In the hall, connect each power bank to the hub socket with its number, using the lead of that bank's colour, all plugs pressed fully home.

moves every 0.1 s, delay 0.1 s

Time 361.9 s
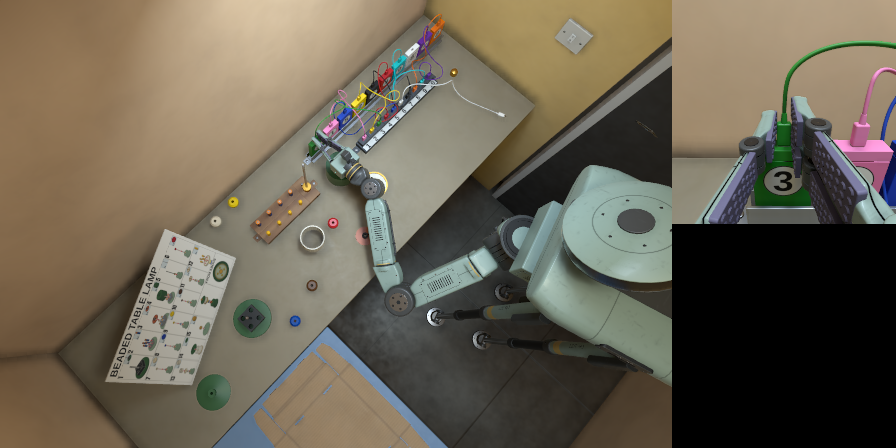C577 R488827400429503570570499571012e554844271

hold
R499514499497499496500
R499503499500499500510e502504500
R499501499500499500508e502503500
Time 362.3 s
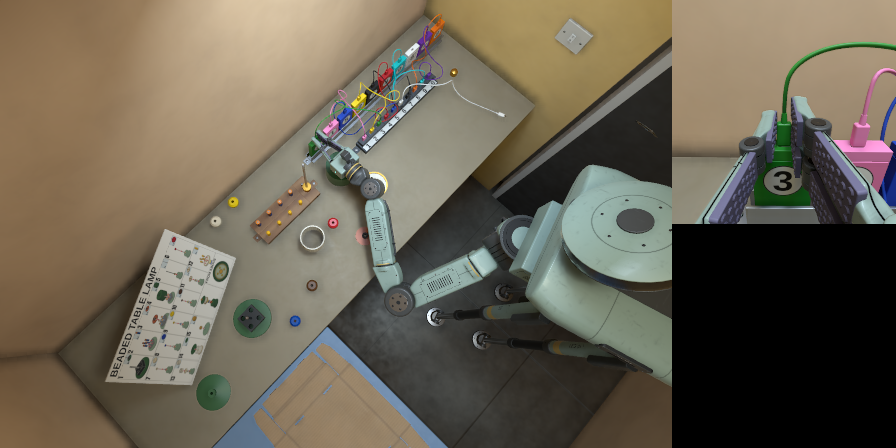C577 R488827399429502570570498571012e554844271

R499499499e499496499
Re498494499
R500501500
R500499500
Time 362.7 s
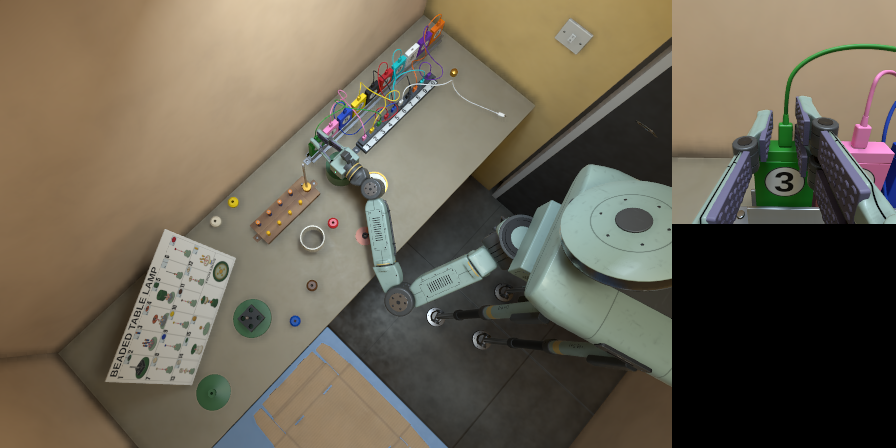C577 R488826399428502570570498572020e555845271

R500497500
R500498500
hold
hold
R500500500500500500480
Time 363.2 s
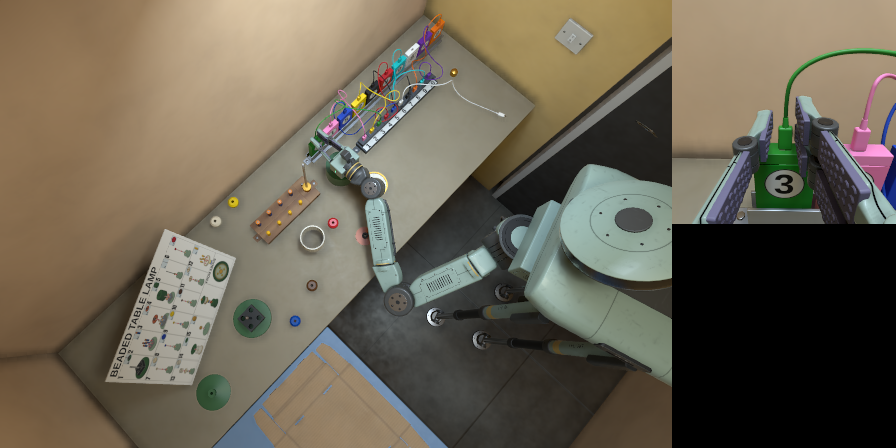C577 R488826399428503570570498572020e554844271

hold
hold
hold
hold
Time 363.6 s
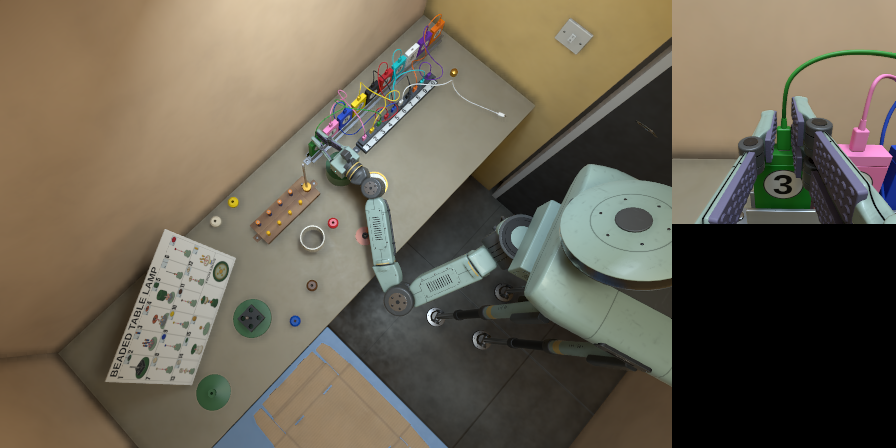C577 R488825399428503570570498572013e554844271

hold
hold
hold
hold
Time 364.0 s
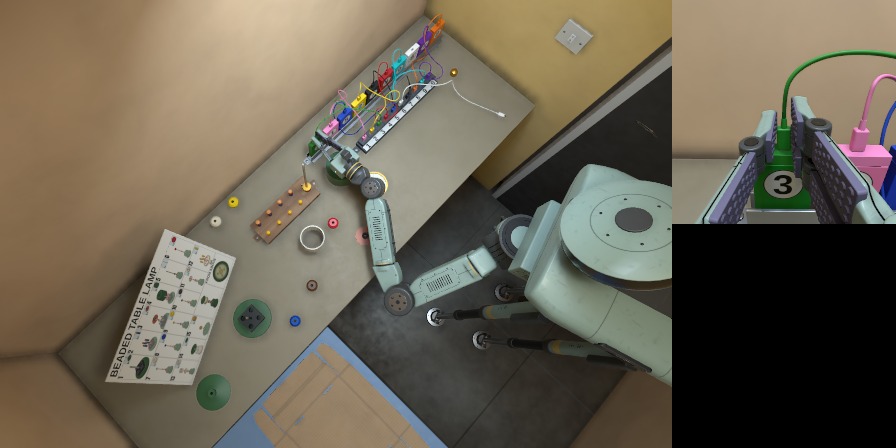C577 R488825399429503570570498571012e554844271

hold
R499507499499500499500
R499513499498500499500
R499519499497500498500
R499524500496499496500
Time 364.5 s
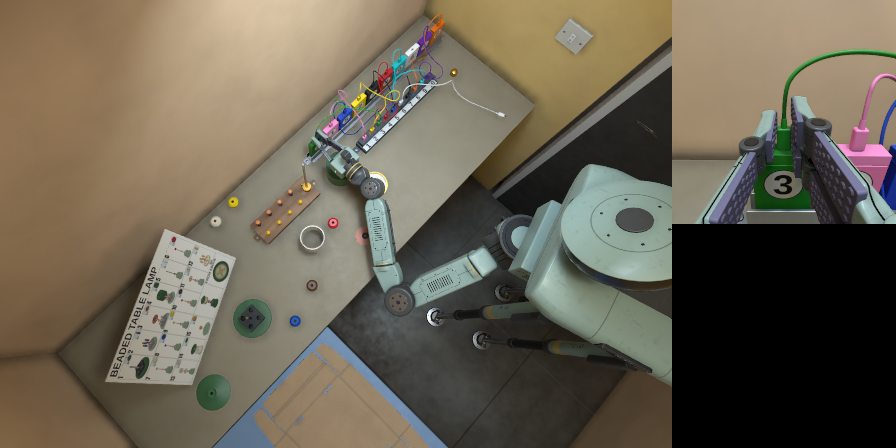C577 R488825399429501570570499571012e555845271

R499525500
hold
hold
R498512500496500495500
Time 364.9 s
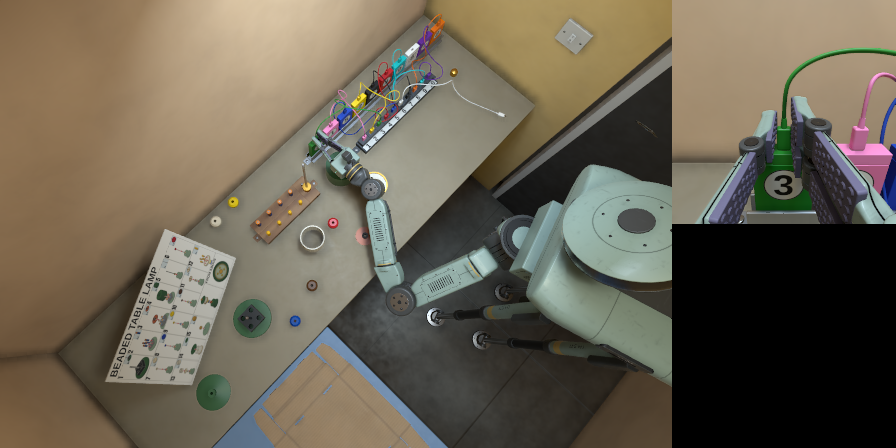C577 R488826399429499570570500571012e556847272

R498501500497500496500
R499498500498499497500
hold
hold
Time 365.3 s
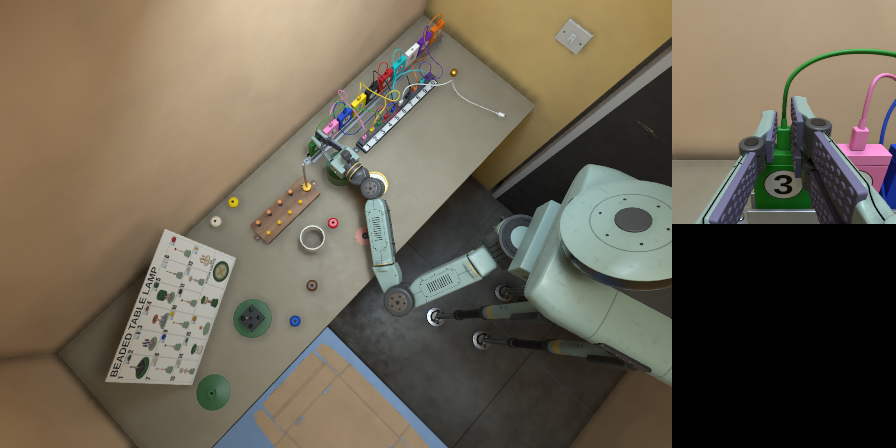C577 R488825400429503570570499572012e554843271

R499511499499500498500
R499521499497500497500e504506499
R499524499e504506499
hold
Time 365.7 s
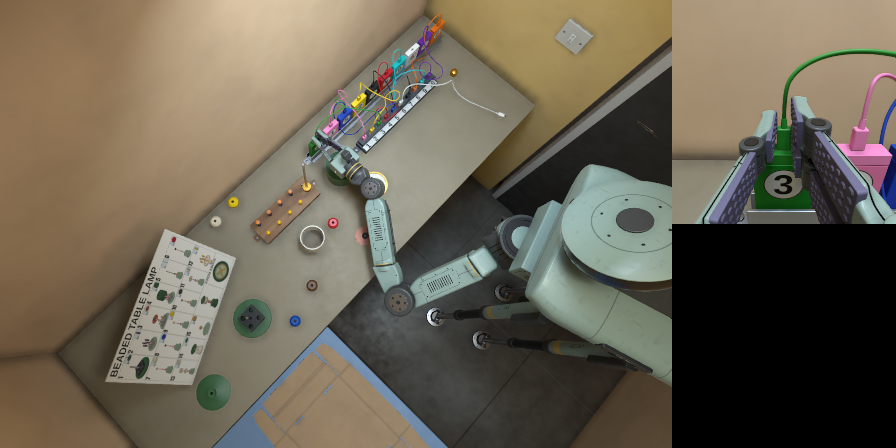C577 R488826399429501570570499571012e555846272

hold
R499513500497499495500
R499504500498499497512
R499502500
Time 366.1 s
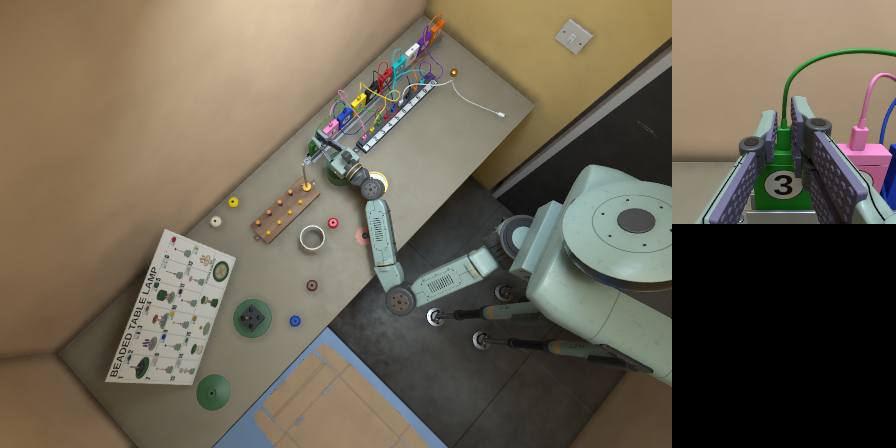C577 R488826399429500570570499571013e555846272

hold
R501497500
R502499499
R510498491
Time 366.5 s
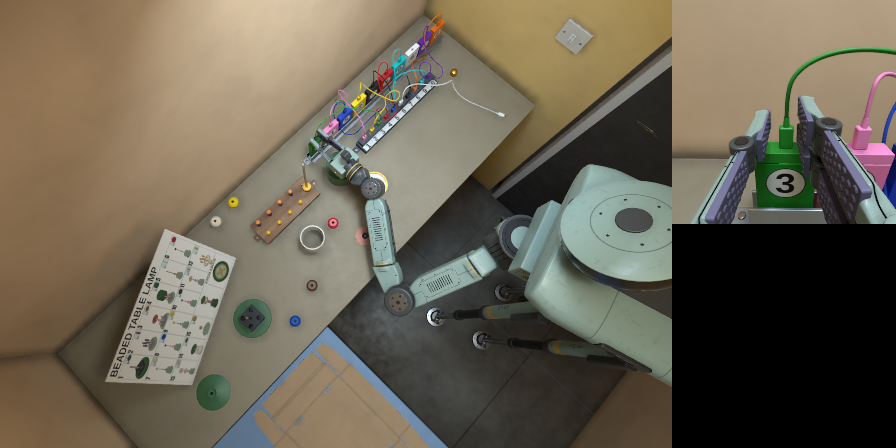C577 R488826399428503570570499572024e554844271

R519494481
R523490475497500496500
R522489475495500492500
R514494484496500494500
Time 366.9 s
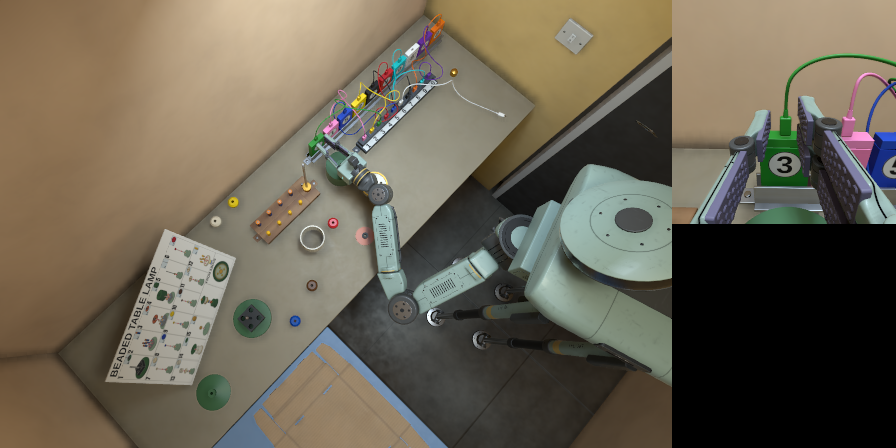C577 R496822391429507570570498572024e557837260

hold
R500501500
hold
R500499500
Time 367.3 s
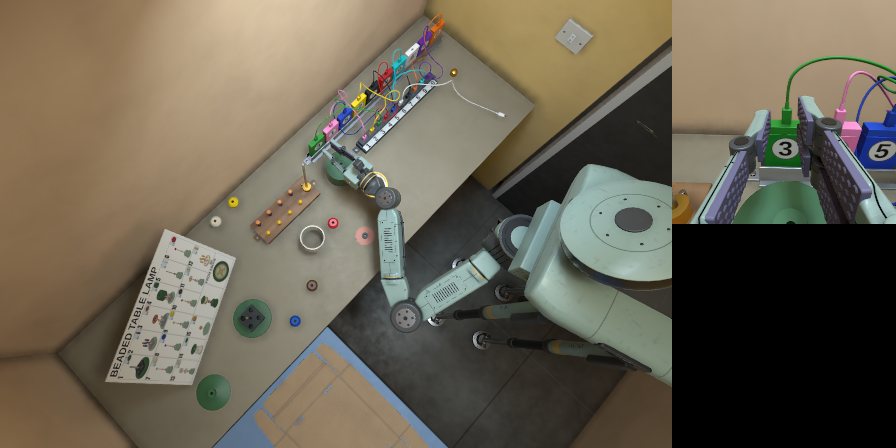C577 R499822388429512569570497572024e557835259

Re496486496
Re492470494
Re492465492
Re493465494
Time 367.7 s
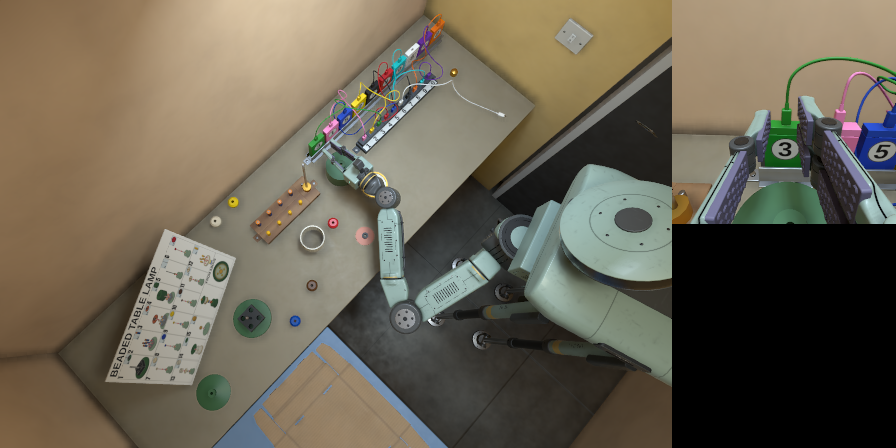C577 R498821388429512569570497572024e555829257

Re493463497
Re494462497
Re495462499
Re495463503
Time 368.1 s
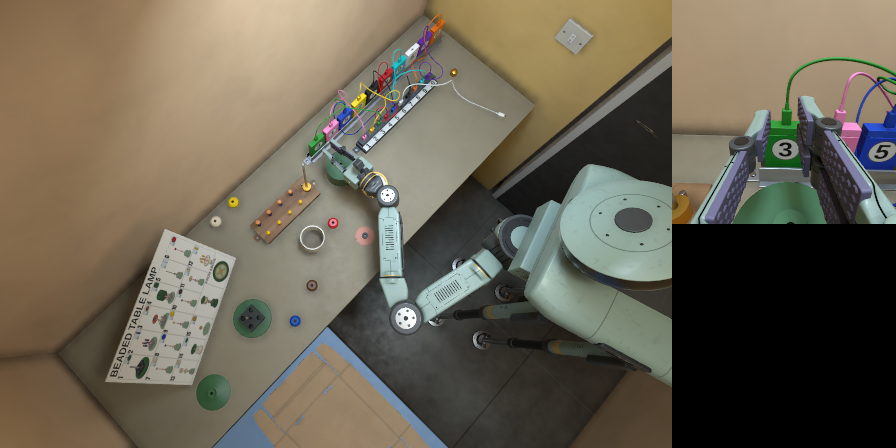C577 R498821388429512569570497572024e552809256

hold
hold
hold
hold
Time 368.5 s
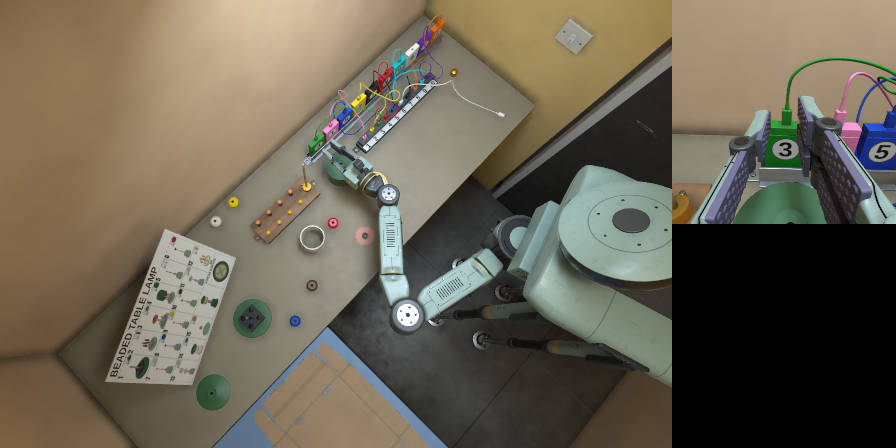C577 R498821388429512569570497572024e551804256

hold
R506499497500500500503
R514498494
R524498492
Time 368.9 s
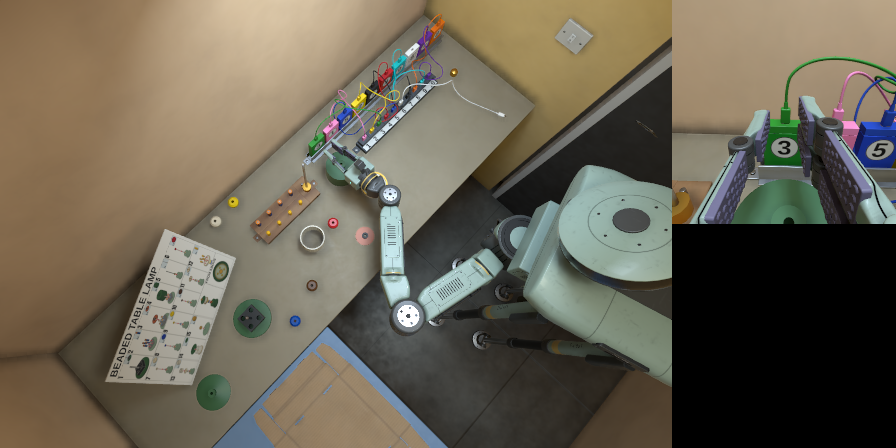C577 R500821387429512569570497572027e551804256

R531499494500500501500
R537503502
R539508511500500501500
R539511519500500501500
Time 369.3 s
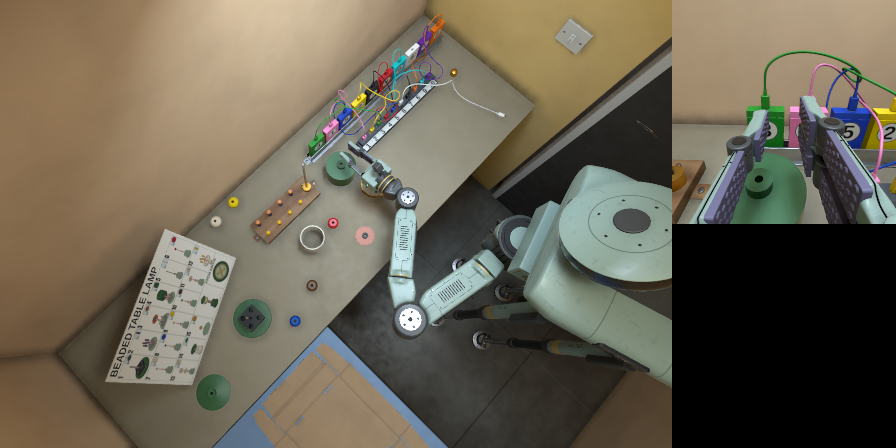C577 R517822387429511569570498572027e552806255

R539513524500500501500
R538516527500500501500
R537519528500500501500
R535522528500500501500
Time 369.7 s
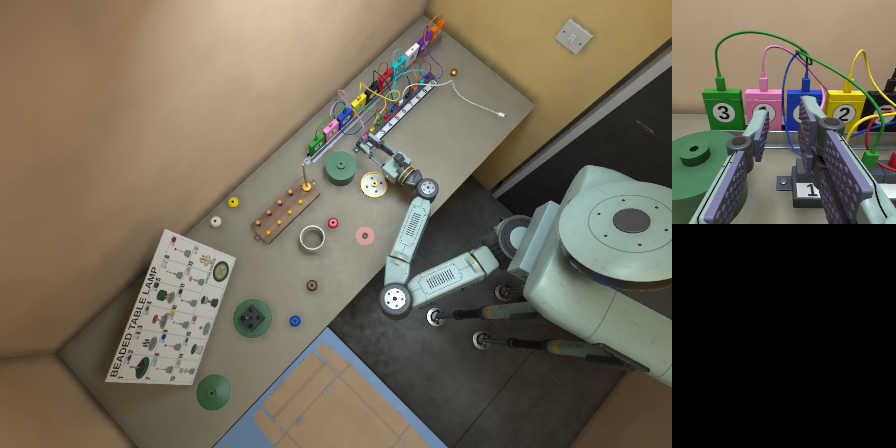C577 R532828397429510569570499572027e545813267

R531524525500500501500
R527521514
R522516502
R512508498
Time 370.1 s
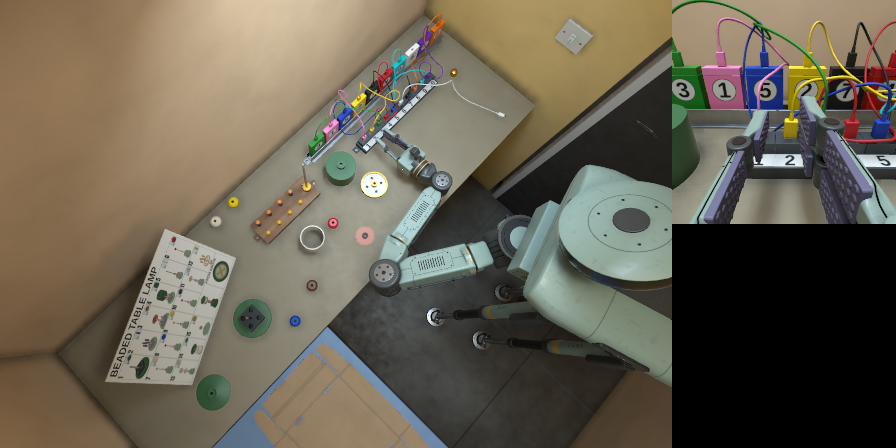C577 R546838405429509569570500572027e540826286

R503502499
R500501500500501500500
hold
hold
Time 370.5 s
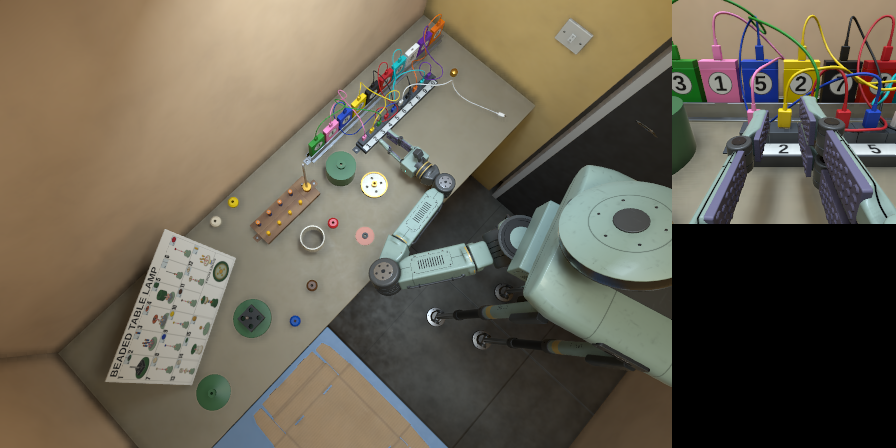C577 R547839404429509570570500571027e541826286

R495502505500500500496
R490505510
R486508514
R484509516
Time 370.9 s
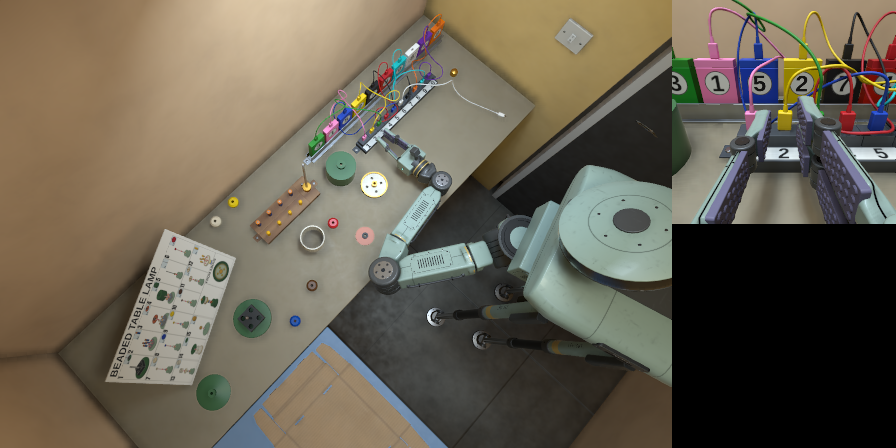C577 R543841408429509570570500571023e540826288

R484507515
R486504513
R490502510
R493502508
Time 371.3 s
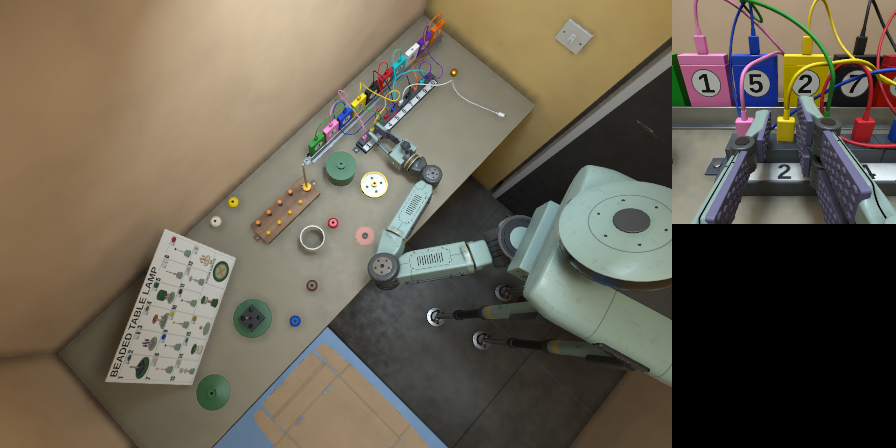C577 R537843414429509570570500571023e540827291

R496501504
hold
hold
hold
R500500500500500500477
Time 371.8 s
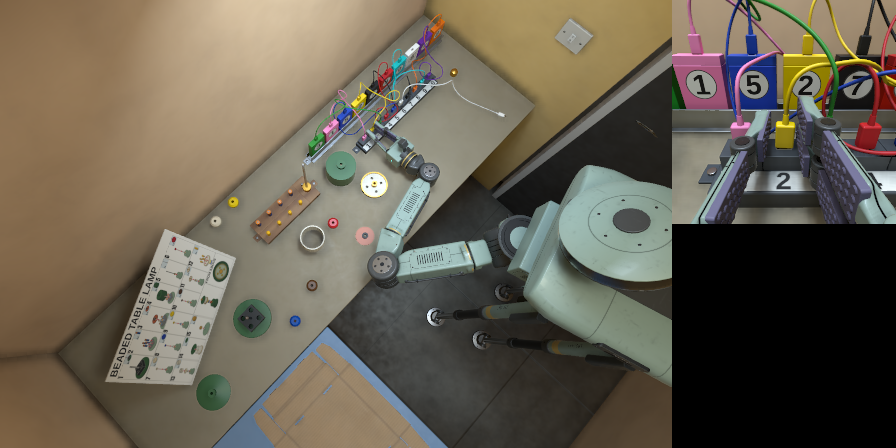C577 R536843415429509570570500571023e540827292

hold
hold
hold
hold
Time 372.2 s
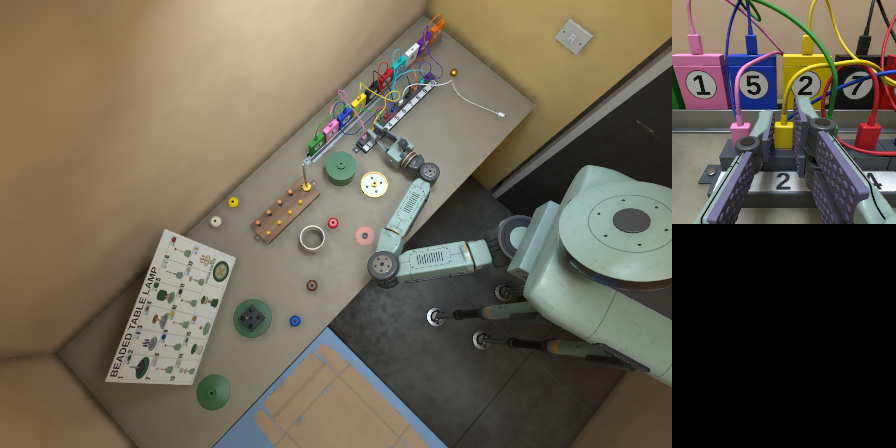C577 R536843415429509570570500571016e540827292

hold
hold
hold
hold
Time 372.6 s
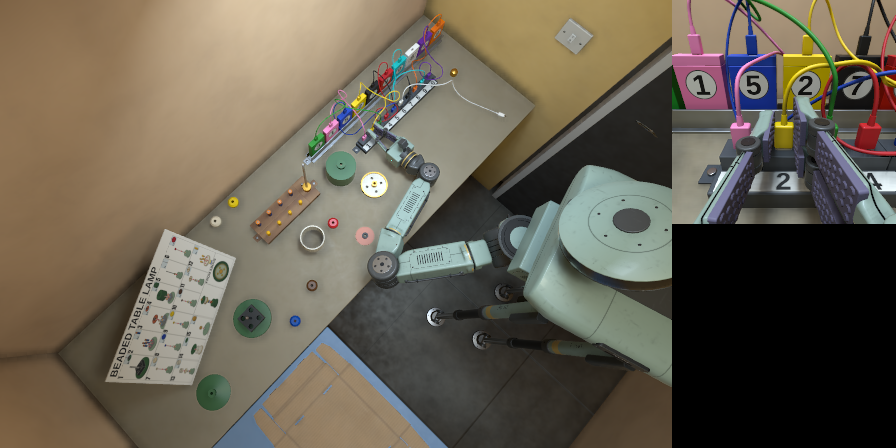C577 R536843415429509570570500571016e540827292

hold
R500497500
R500493500
R500489499
R500485499
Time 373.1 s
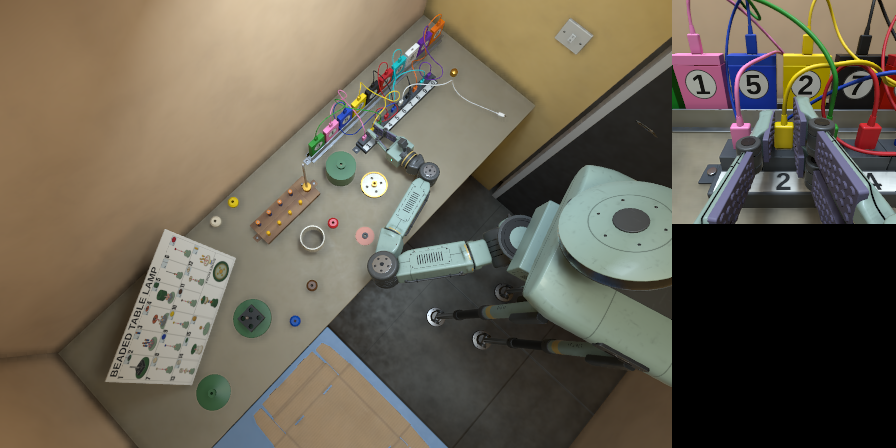C577 R536843415429511570570500571016e539826292

hold
hold
hold
hold
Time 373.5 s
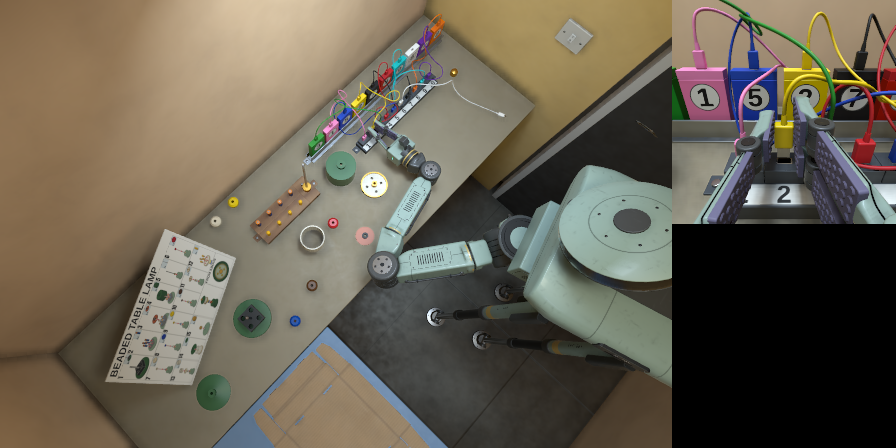C577 R536839415429508570570500571016e539824291

R500501500
hold
R501501500
R501502501500499500500
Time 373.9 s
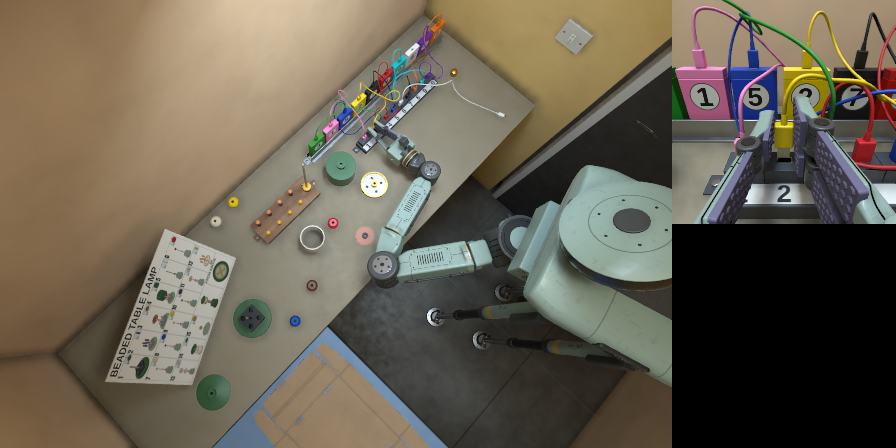C577 R536839415429509570570500571016e539824292

R501503501
R500505501
R500505500
R500504500
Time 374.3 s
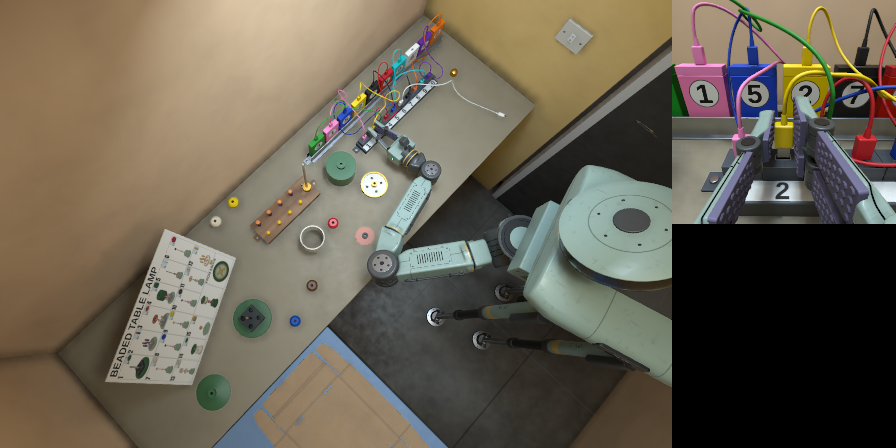C577 R536841415428509569569500572016e539826293

R499504500
R500507500499500499500
R500510500
R500512500498500498500
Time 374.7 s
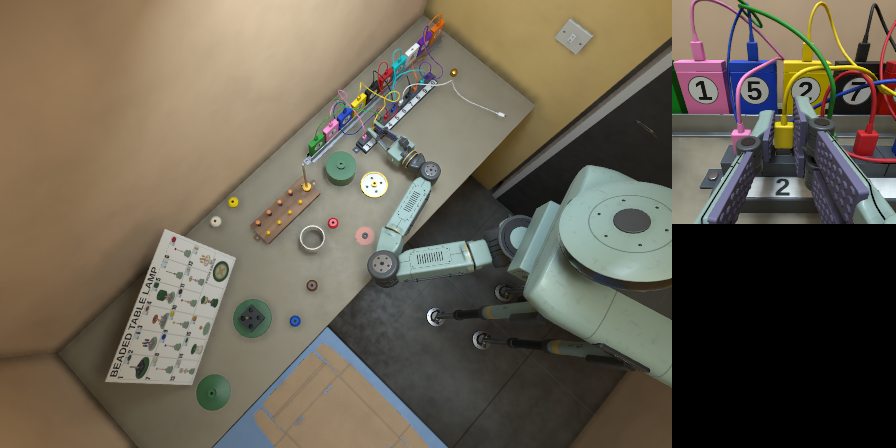C577 R536841415428508569570500572016e539826292

R500513500
R500516500
R500519500497500497500
R500521500496500496500
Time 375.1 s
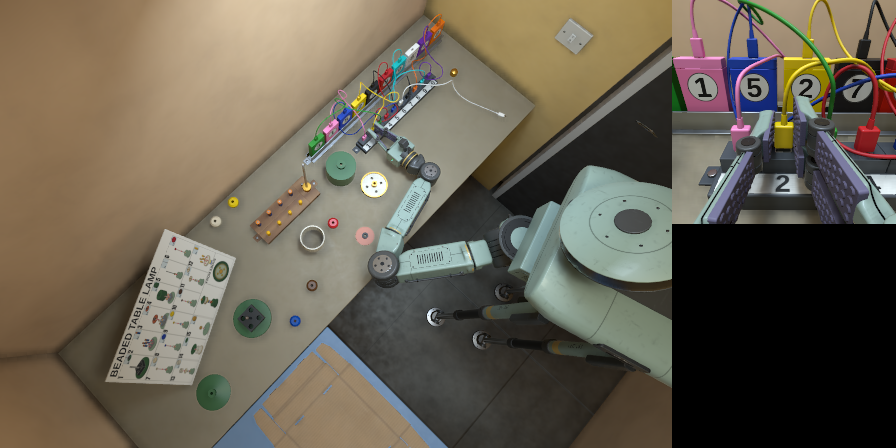C577 R536843415428507569570500572016e540827292

R500520500
hold
hold
R500510500496500497500
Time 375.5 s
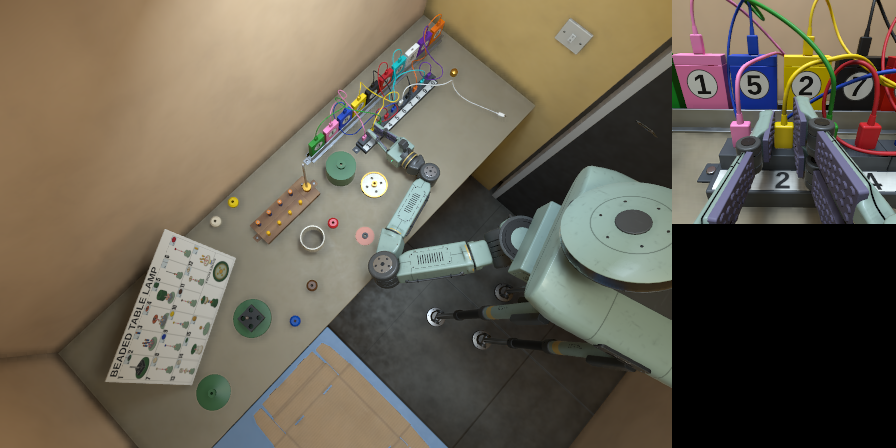C577 R536843415428507569570499572016e540828292

R500502500498500498500
R500500500
R500500500499500500500
hold
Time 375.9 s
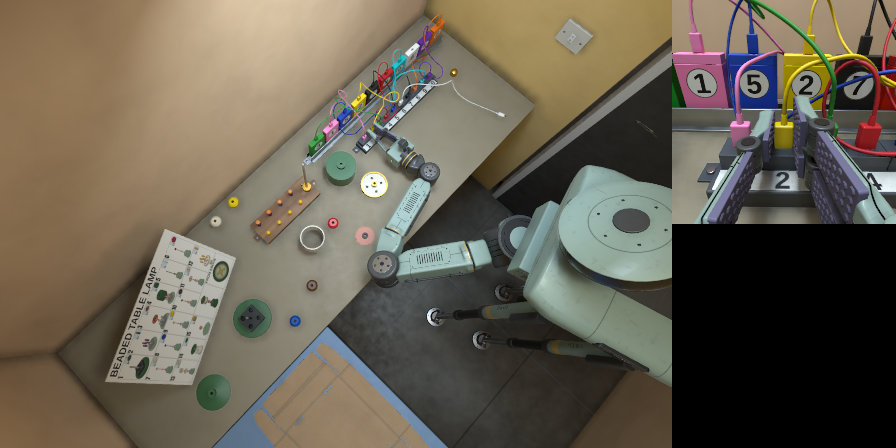C577 R536843415428509569570499572016e540827292

hold
R501500500500500500510
R501500500500500500507
hold
